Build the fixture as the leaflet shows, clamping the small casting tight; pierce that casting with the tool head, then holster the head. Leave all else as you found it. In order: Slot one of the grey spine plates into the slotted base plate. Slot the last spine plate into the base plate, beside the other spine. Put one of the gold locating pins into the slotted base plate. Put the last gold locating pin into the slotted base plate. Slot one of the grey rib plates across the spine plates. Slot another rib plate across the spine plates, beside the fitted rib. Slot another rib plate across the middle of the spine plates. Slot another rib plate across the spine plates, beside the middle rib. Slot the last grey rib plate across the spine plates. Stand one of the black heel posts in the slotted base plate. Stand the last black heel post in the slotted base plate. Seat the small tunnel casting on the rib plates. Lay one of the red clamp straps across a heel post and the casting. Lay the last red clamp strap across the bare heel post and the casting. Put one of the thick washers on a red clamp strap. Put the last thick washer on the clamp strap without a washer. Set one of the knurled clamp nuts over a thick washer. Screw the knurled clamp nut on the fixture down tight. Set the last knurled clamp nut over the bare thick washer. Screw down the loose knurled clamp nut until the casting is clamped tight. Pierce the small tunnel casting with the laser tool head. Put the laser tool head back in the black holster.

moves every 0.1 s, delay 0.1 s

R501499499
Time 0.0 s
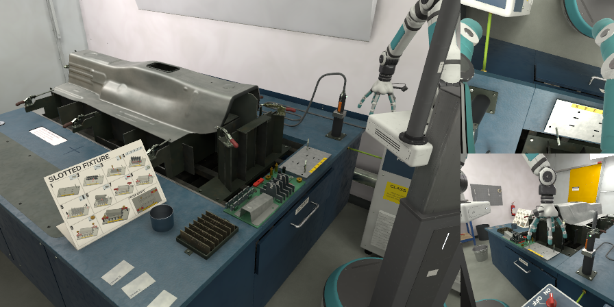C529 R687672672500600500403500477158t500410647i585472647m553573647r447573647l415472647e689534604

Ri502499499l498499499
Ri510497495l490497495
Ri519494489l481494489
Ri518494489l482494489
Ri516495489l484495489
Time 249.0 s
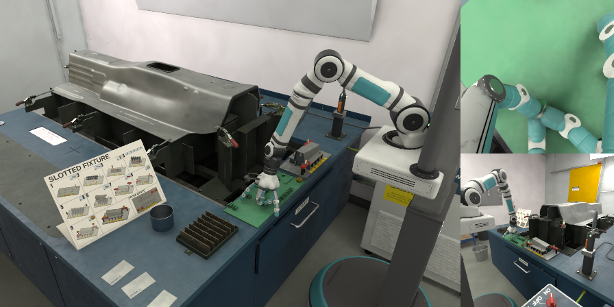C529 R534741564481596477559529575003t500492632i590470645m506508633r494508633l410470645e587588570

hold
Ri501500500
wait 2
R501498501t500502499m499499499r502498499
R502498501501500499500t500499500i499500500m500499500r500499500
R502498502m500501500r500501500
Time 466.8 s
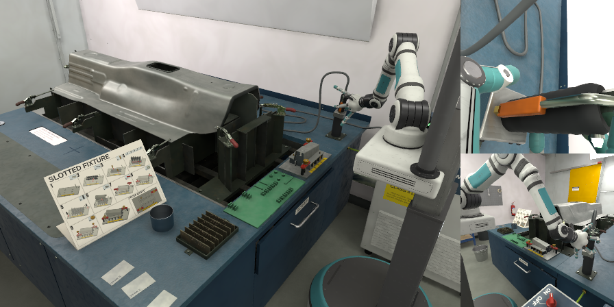C529 R661694734452542577585500553068t500459646i611464631m525533646r474535647l390464632e679584629

R512487479l497500498
R512485472
R509483467500498500500l496499496
R505483465500497500500l498499498
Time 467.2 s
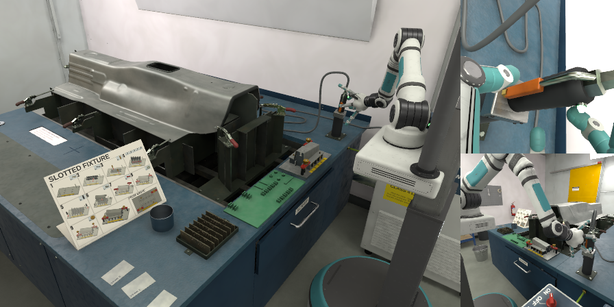C529 R665688724452542577585500553067t500459646i613463629m525533646r475534647l389464631e682575622

R502484465500496500500
R499486469500496500500
R499490478500497500500
R499494488
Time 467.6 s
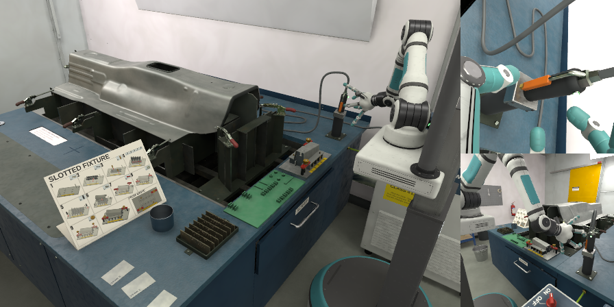C529 R666682712449542575582500557067t500459646i613463629m525533646r475534647l387463629e683568615

R499498495
hold
hold
hold
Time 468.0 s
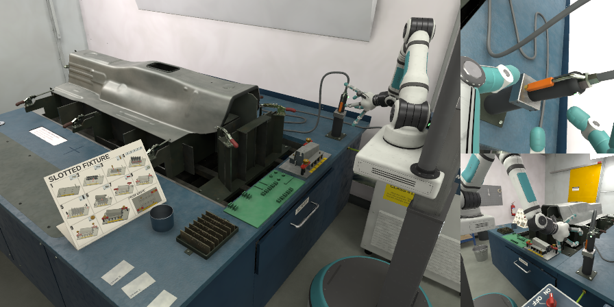C529 R666681709447542574582500558067t500459646i613463629m525533646r475534647l387463629e683567614

hold
hold
hold
R500500500
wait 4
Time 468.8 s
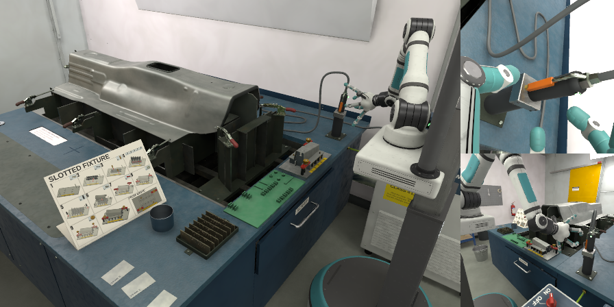C529 R666682709447542574582500558067t500459646i613463629m525533646r475534647l387463629e683567614

hold
hold
hold
hold
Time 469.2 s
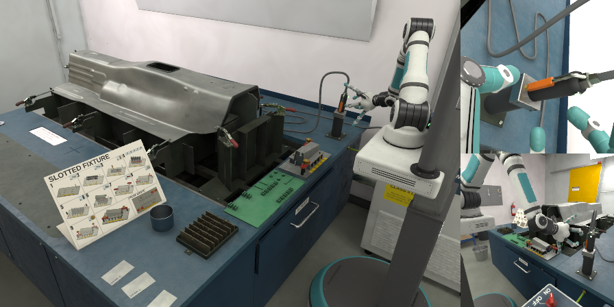C529 R666682709447542574582500558067t500459646i613463629m525533646r475534647l387463629e683567614

hold
hold
hold
hold
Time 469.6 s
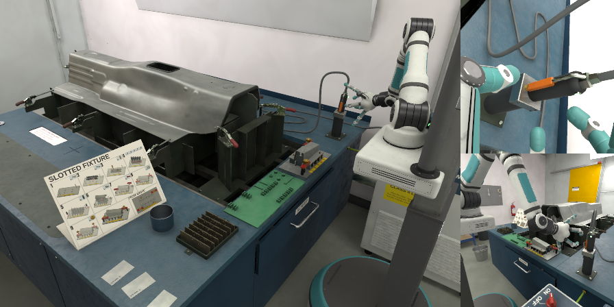C529 R666682709447542574582500558067t500459646i613463629m525533646r475534647l387463629e683567614

done
